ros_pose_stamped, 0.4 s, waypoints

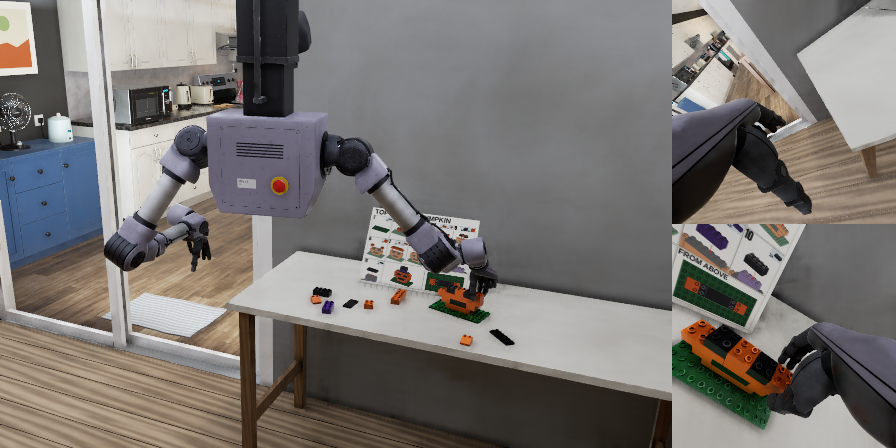R 424 -609 82, 1 1 -100, 89 -46 0, 45, tips 15 17 124, 23 77 126, 5 76 126, -11 40 64, -27 38 58. L 330 350 147, 0 0 -100, -100 0 0, 96, tips 15 12 123, 26 -105 124, 5 -106 125, -16 -106 122, -40 -102 103. Base. Camera -1572 -456 929, 94 16 -30, 18 -98 2
right_pose: {position: {x: 0.4236, y: -0.6087, z: 0.0821}, orientation: {x: -0.854, y: -0.521, z: -0.008, w: 0.003}}
right_gripper: {position: 0.0449}
right_thumb: {thumb_x: 0.0150, thumb_y: 0.0167, thumb_z: 0.1242}
right_index: {index_x: 0.0232, index_y: 0.0767, index_z: 0.1255}
right_middle: {middle_x: 0.0050, middle_y: 0.0764, middle_z: 0.1255}
right_ring: {ring_x: -0.0113, ring_y: 0.0399, ring_z: 0.0639}
right_little: {little_x: -0.0272, little_y: 0.0381, little_z: 0.0575}
left_pose: {position: {x: 0.3301, y: 0.3497, z: 0.1474}, orientation: {x: -0.707, y: 0.707, z: 0.000, w: 0.000}}
left_gripper: {position: 0.0960}
left_thumb: {thumb_x: 0.0150, thumb_y: 0.0120, thumb_z: 0.1231}
left_index: {index_x: 0.0259, index_y: -0.1054, index_z: 0.1244}
left_middle: {middle_x: 0.0050, middle_y: -0.1062, middle_z: 0.1253}
left_ring: {ring_x: -0.0161, ring_y: -0.1064, ring_z: 0.1217}
left_little: {little_x: -0.0397, little_y: -0.1020, little_z: 0.1032}
base: {forward: 0.0000, left: 0.0000, turn_left: 0.000}

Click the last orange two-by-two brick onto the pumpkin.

right_pose: {position: {x: 0.4231, y: -0.6073, z: 0.0942}, orientation: {x: -0.854, y: -0.520, z: -0.007, w: 0.004}}
right_gripper: {position: 0.0441}
right_thumb: {thumb_x: 0.0146, thumb_y: 0.0176, thumb_z: 0.1243}
right_index: {index_x: 0.0229, index_y: 0.0760, index_z: 0.1255}
right_middle: {middle_x: 0.0050, middle_y: 0.0756, middle_z: 0.1255}
right_ring: {ring_x: -0.0114, ring_y: 0.0401, ring_z: 0.0655}
right_little: {little_x: -0.0274, little_y: 0.0378, little_z: 0.0589}
left_pose: {position: {x: 0.3300, y: 0.3496, z: 0.1482}, orientation: {x: -0.708, y: 0.707, z: 0.000, w: 0.000}}
left_thumb: {thumb_x: 0.0150, thumb_y: 0.0119, thumb_z: 0.1231}
base: {forward: -0.0001, left: -0.0006, turn_left: 0.000}
